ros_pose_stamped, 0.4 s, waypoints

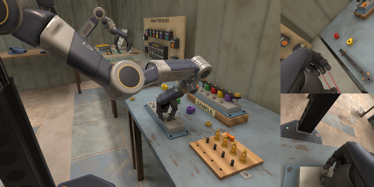R 477 -160 44, 0 0 -100, -86 50 0, 1, tips 15 35 123, 16 60 124, 6 43 71, -10 40 63, -21 39 57. L 439 347 250, 0 0 -100, -98 18 0, 39, tips 15 -20 124, 21 -75 125, 4 -74 125, -12 -75 122, -27 -77 109. Base. Camera 204 -688 425, 28 87 -41, 94 -33 -5
right_pose: {position: {x: 0.4771, y: -0.1596, z: 0.0440}, orientation: {x: 0.498, y: -0.867, z: 0.001, w: 0.000}}
right_gripper: {position: 0.0012}
right_thumb: {thumb_x: 0.0151, thumb_y: 0.0353, thumb_z: 0.1230}
right_index: {index_x: 0.0158, index_y: 0.0597, index_z: 0.1240}
right_middle: {middle_x: 0.0063, middle_y: 0.0434, middle_z: 0.0714}
right_ring: {ring_x: -0.0098, ring_y: 0.0402, ring_z: 0.0631}
right_little: {little_x: -0.0211, little_y: 0.0389, little_z: 0.0572}
left_pose: {position: {x: 0.4388, y: 0.3468, z: 0.2505}, orientation: {x: -0.641, y: 0.768, z: 0.001, w: 0.001}}
left_gripper: {position: 0.0393}
left_thumb: {thumb_x: 0.0146, thumb_y: -0.0199, thumb_z: 0.1244}
left_index: {index_x: 0.0209, index_y: -0.0745, index_z: 0.1250}
left_middle: {middle_x: 0.0041, middle_y: -0.0740, middle_z: 0.1251}
left_ring: {ring_x: -0.0124, ring_y: -0.0751, ring_z: 0.1217}
left_little: {little_x: -0.0273, little_y: -0.0774, little_z: 0.1094}
base: {forward: 0.0000, left: 0.0000, turn_left: 0.000}

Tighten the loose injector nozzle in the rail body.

right_pose: {position: {x: 0.4765, y: -0.1591, z: 0.0435}, orientation: {x: 0.271, y: -0.963, z: -0.001, w: -0.001}}
right_gripper: {position: 0.0000}
right_thumb: {thumb_x: 0.0171, thumb_y: 0.0528, thumb_z: 0.1164}
right_index: {index_x: 0.0185, index_y: 0.0418, index_z: 0.1175}
right_middle: {middle_x: 0.0063, middle_y: 0.0434, middle_z: 0.0669}
right_ring: {ring_x: -0.0097, ring_y: 0.0402, ring_z: 0.0589}
right_little: {little_x: -0.0206, little_y: 0.0395, little_z: 0.0545}
left_pose: {position: {x: 0.4387, y: 0.3466, z: 0.2506}, orientation: {x: -0.641, y: 0.768, z: 0.001, w: 0.001}}
left_thumb: {thumb_x: 0.0150, thumb_y: -0.0202, thumb_z: 0.1243}
left_index: {index_x: 0.0209, index_y: -0.0746, index_z: 0.1250}
left_middle: {middle_x: 0.0041, middle_y: -0.0742, middle_z: 0.1251}
left_little: {little_x: -0.0272, little_y: -0.0778, little_z: 0.1094}
